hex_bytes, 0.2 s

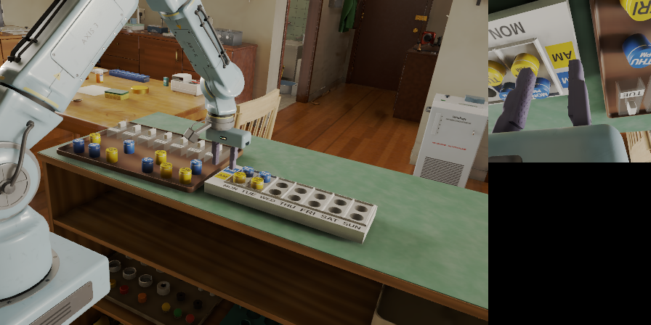R -32 394 925, 1 100 1, -88 0 47, 37. Base. Camera 469, 3 39 92, 100 -8 0

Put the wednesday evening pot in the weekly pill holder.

847A6380B8008008007C8800800800
